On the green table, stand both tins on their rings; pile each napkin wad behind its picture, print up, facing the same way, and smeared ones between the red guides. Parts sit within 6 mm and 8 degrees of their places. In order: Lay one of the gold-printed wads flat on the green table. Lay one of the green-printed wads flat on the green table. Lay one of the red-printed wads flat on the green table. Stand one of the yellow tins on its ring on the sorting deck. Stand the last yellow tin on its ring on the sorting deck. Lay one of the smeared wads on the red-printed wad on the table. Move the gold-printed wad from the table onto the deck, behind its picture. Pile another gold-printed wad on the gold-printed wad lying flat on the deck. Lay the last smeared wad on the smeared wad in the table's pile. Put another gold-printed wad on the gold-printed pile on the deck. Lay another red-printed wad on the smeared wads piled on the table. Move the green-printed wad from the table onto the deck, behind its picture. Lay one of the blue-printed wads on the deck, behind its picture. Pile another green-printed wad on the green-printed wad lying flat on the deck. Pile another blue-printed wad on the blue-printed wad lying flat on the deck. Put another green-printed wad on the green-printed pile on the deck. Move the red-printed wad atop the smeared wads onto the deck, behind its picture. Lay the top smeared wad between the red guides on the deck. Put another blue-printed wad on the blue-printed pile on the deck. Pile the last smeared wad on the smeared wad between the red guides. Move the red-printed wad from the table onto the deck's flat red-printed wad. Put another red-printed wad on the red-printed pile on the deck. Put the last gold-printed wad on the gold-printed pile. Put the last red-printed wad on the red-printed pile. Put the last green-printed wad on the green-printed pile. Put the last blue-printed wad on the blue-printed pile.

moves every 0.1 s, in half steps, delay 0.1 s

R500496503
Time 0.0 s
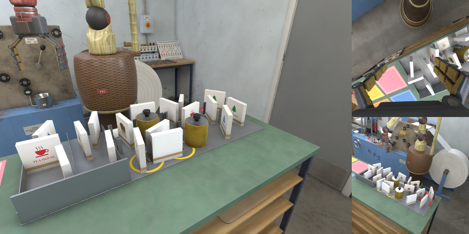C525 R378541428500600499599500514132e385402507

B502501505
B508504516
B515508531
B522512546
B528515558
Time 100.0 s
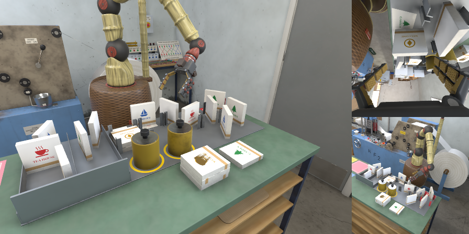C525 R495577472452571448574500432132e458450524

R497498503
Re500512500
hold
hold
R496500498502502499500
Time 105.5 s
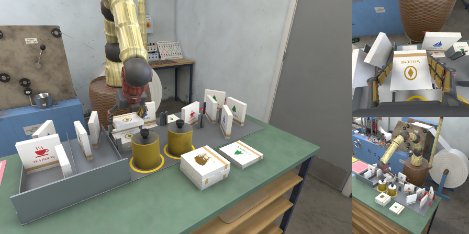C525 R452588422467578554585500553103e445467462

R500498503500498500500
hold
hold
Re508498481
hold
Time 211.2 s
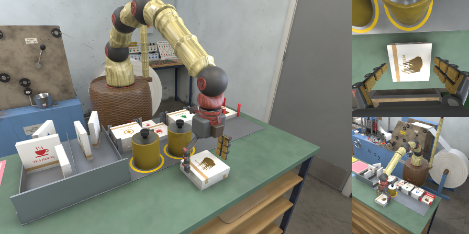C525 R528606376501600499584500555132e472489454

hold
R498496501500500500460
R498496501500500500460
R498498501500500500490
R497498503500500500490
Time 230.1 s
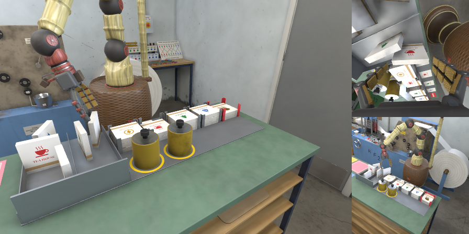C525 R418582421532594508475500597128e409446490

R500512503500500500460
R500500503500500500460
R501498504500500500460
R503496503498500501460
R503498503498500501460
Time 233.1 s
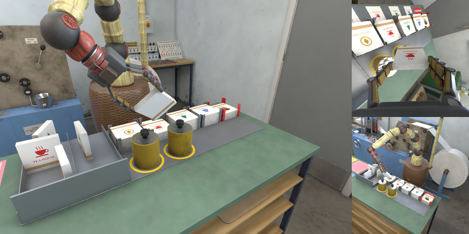C525 R481556393562570536575434499103e426458460

R604516457567550513500
R604536457570548513500
R604562457570544513500
R597590460565540514500
R585610465560534513500
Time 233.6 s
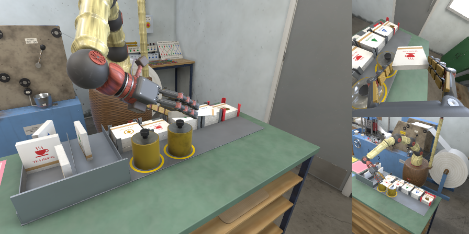C525 R509564380571553546567468433103e438482441

R559618478543524509500
R534618491524516504500
R514600499508510501500
R504582505503504500500
R501554504
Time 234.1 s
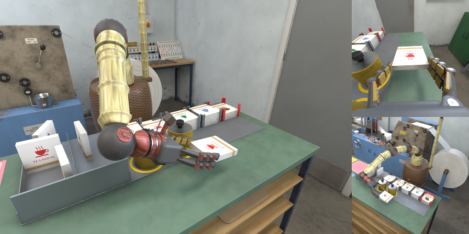C525 R523593374576542549555499416103e445513429

R500528503
R500508503
R500500503
Re503528503
hold
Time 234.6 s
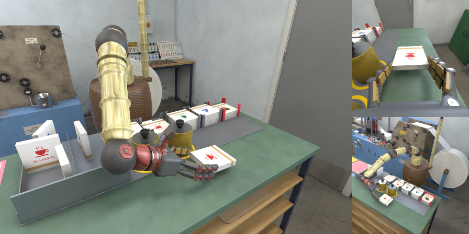C525 R523601374576542549554499416103e445519428

hold
R497502505498500501500
R494510505
R495522504498502501500
R500532503500502503529
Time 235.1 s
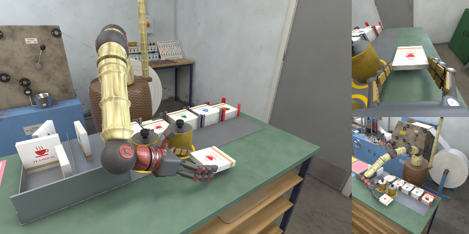C525 R523602374576543549554499416103e445520429

R501526504
R500512503
R500500503499500498500
hold
hold
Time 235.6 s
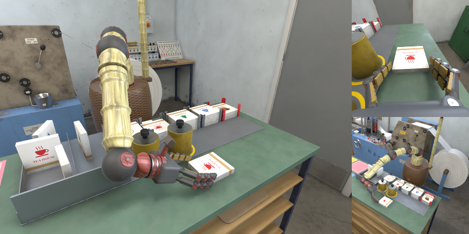C525 R522609374576543548554499416116e445524428

hold
R500498503
hold
hold
hold
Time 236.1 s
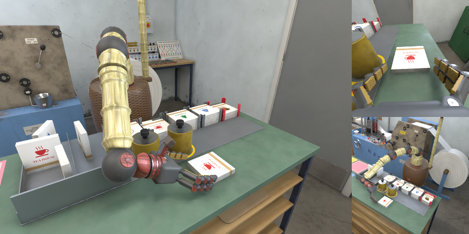C525 R522609374576543548554499416132e445524428

hold
hold
R499494506
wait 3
R500484503496498501500
R501470504488496502500
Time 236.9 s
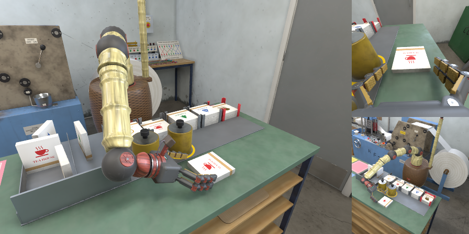C525 R522609374576543548554499416132e445524428

R506460508474488503500
R510462512459480507500
R514470511445470508500
R516478513436462510500
R516484513437458515500
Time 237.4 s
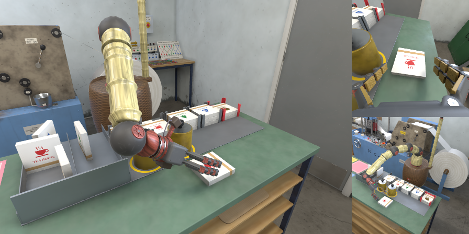C525 R524601375568559543565478428132e449507433

R516484513440454518500
R514484511443450518500
R514484511447448520500
R513484513452446523500
R513484513456444525500
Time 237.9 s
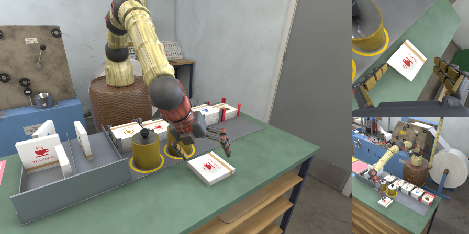C525 R529598378542587526591462481132e459490445

R513482510459442528500
R512484511463440530500
R512498511470446530500
R509512508477456526500
R502522506488472517500
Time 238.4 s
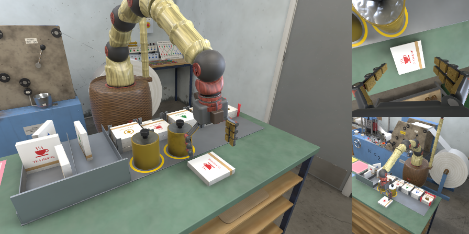C525 R533595381509599505590489542132e471483456

R498520504493488508500
R496510501497496503500
hold
R497496503
Re505528493
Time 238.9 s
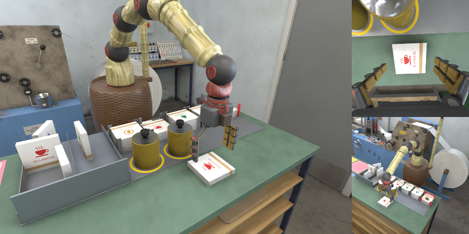C525 R534599381501600499584500555132e475485458

hold
hold
R497498497
R496506495
R495522497
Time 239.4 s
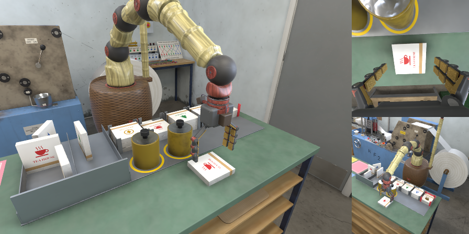C525 R534600381501600499584500554132e475486458

R496536498
R497544500500502500500
R498540501500502500460
R497526503500500500460
R497510503499500498460
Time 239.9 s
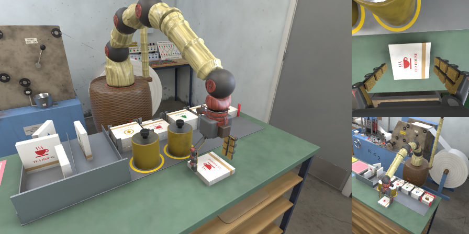C525 R534609380500600500584500554132e476492455

R497500503499500498500
hold
hold
R497496500500500500460
R497496500500500500460
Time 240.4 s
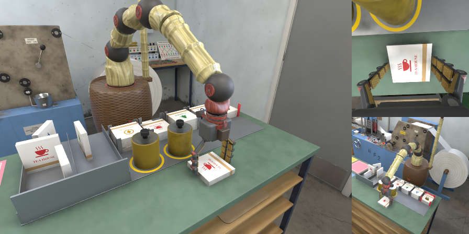C525 R534612381500600500584500554118e476493455

R497496500500500500490
R497498503500500500490
R497500503500500500490
R497500503500500500490
R497500503500500500490
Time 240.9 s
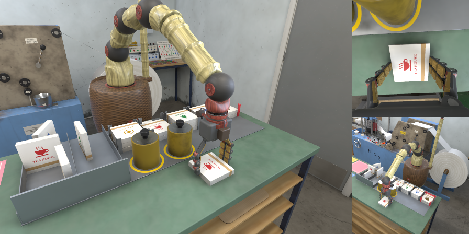C525 R534611381500600500584500554106e476493455

R497494503500500500490
R497482503
R497452500
R496420501500498500490
R491392508502496499490
